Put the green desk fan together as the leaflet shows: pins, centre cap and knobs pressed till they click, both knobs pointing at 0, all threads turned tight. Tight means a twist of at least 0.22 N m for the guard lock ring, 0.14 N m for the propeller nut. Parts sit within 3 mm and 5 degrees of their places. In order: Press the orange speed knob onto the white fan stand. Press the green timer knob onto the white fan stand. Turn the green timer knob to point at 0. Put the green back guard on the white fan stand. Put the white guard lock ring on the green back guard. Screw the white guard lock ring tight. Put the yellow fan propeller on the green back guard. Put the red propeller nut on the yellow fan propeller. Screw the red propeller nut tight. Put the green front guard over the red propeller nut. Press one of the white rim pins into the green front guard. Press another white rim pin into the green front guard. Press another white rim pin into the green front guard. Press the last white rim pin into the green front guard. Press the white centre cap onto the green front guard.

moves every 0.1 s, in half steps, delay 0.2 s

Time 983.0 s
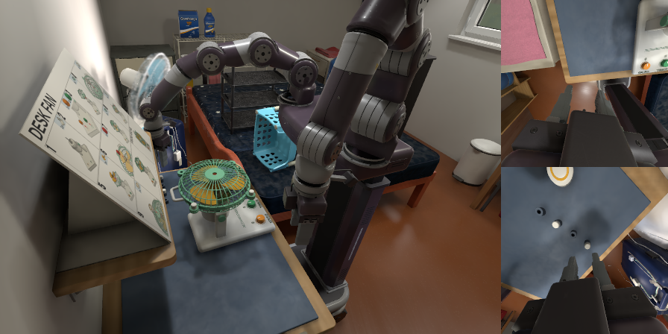C535 R420668478502600500407502537029e473564487 L534622358500600500494500600045e561508387

R500518500
hold
hold
hold
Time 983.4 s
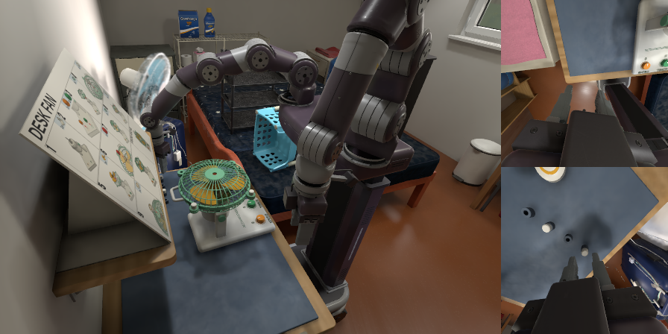C535 R419675479501600500407501537029e472573487 L534622358500600500494500600045e561508387

hold
hold
R502498498
hold
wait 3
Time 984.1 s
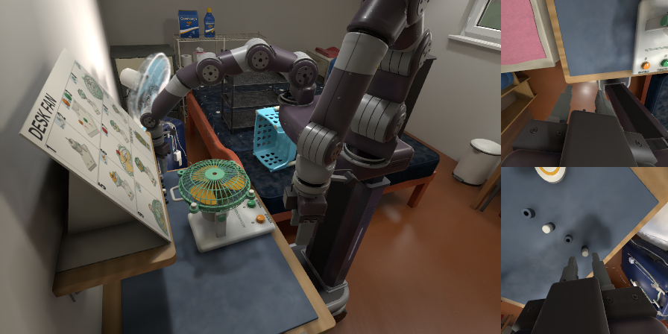C535 R419675478500600500407500537029e472573487 L534622358500600500494500600045e561508387

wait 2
R502518500
R500536500500502502500
R500540502
R500532502
R502518500
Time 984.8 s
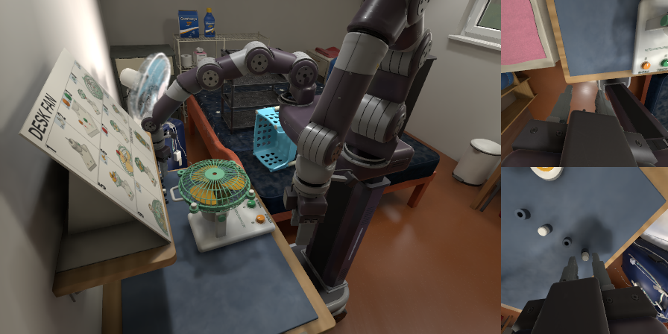C535 R419681478500600500408500538029e472579487 L534622358500600500494500600045e561508387

hold
hold
R502498500500500500470
hold
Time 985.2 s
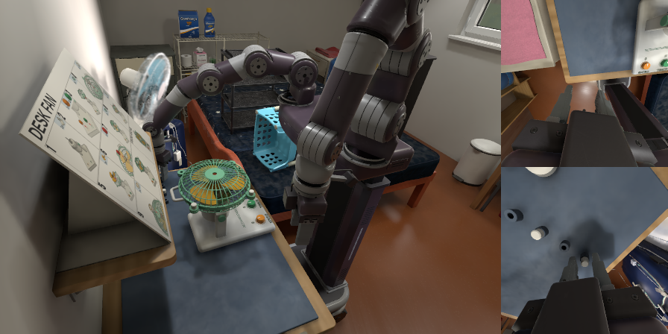C535 R419684478500600500408500538029e472581487 L534622358500600500494500600045e561508387

hold
hold
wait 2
R500478502
R504458500
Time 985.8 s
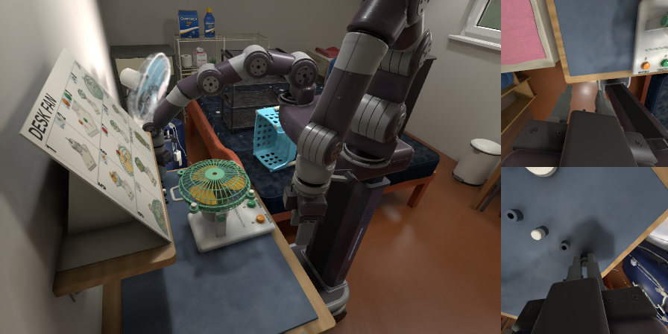C535 R419684478500600500408500538013e472582487 L534622358500600500494500600045e561508387

R520442499
R542434496
R571428489
R595426484
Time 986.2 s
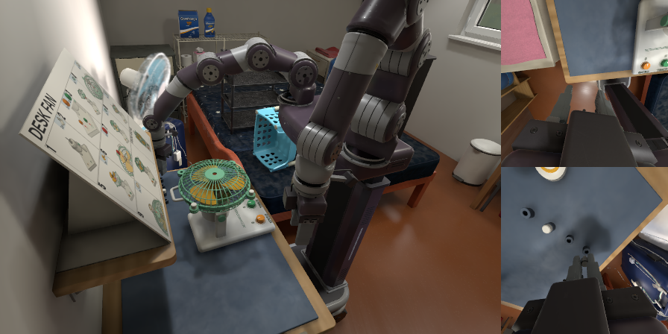C535 R423673478499600500408499538013e474567487 L534622358500600500494500600045e561508387

R607428479
R611432475
R611434471
R610436467
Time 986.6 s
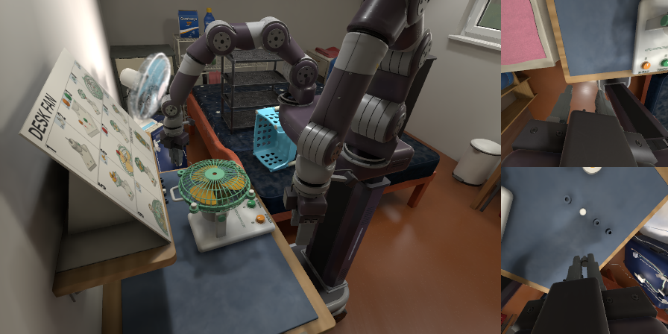C535 R444658473498600500408498538013e484543483 L534622358500600500494500600045e561508387

R608438461
R608438457
R604438451
R598438446
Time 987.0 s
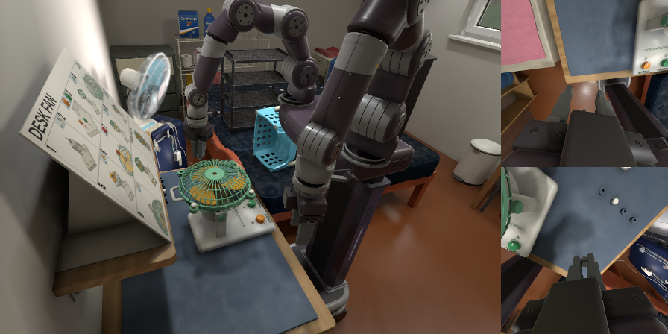C535 R464646466498600500408498538013e496530480 L534622358500600500494500600045e561508387

R589442442
R577448437
R563460441
R544474448
